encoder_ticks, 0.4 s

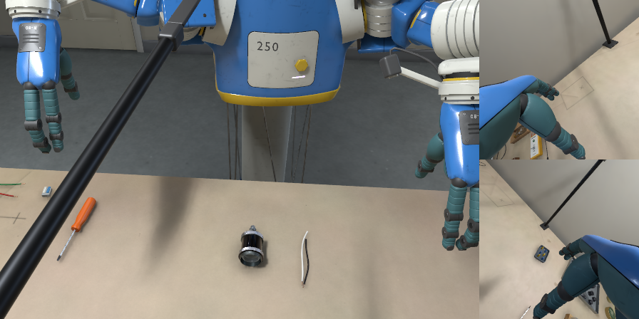R joints 44 113 -16 115 103 -72 32, 478 -363 358, -1 0 -100, 100 0 -1, 96, tips 15 -12 123, 21 106 124, 4 106 125. L joints 78 53 -40 99 63 -98 52, 625 150 315, -1 0 -100, -100 0 1, 96, tips 15 12 123, 21 -106 124, 4 -106 125. Torso joints 646. Base. Camera 966 -120 742, -71 2 -70, 3 100 0
2543,3331,1862,3360,3225,1225,2407,96,15,-12,123,21,106,124,4,106,125,2933,2654,1593,3176,2764,932,2642,96,15,12,123,21,-106,124,4,-106,125,646,0,0,2048

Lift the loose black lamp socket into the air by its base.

2540,3333,1858,3355,3228,1230,2400,96,15,-12,123,21,106,124,4,106,125,2937,2648,1589,3172,2762,930,2643,96,15,12,123,21,-106,124,4,-106,125,646,-61,-63,2122
